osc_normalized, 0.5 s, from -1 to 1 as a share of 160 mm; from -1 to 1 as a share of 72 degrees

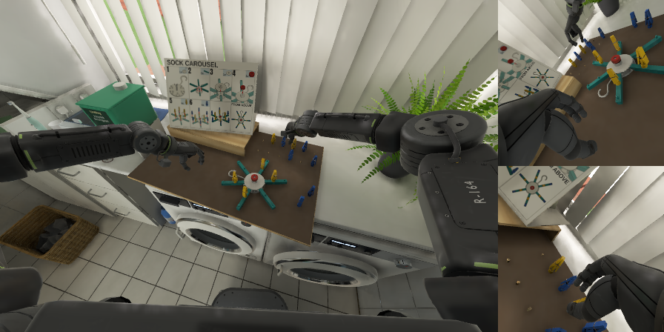R 706 -151 105, 13 1 -99, 99 9 13, 25, tips 12 21 105, 20 58 106, 5 58 106, -8 34 55, -18 33 50. L 525 220 124, 0 0 -100, -71 70 0, 36, tips 12 -15 104, 20 -63 105, 6 -64 105, -8 -34 55, -18 -33 50. Base. Head 2 49. Camera 132 3 585, 65 3 -76, 4 -100 0

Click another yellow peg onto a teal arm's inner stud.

[0.135, -0.147, -0.066, -0.001, -0.023, -0.120, 0.37, 0.000, 0.000, 0.000, 0.000, 0.000, 0.000, 0.000, 0.000, 0.000, 0.000, 0.000, 0.000, 0.000, 0.000, 0.000, 0.000, 0.000, 0.000, 0.000, 0.000, 0.000, 0.13, 0.000, 0.000, 0.000, 0.000, 0.000, 0.000, 0.000, 0.000, 0.000, 0.000, 0.000, 0.000, 0.000, 0.000, 0.000, 0.000, 0.000, 0.000, 0.000, 0.000]
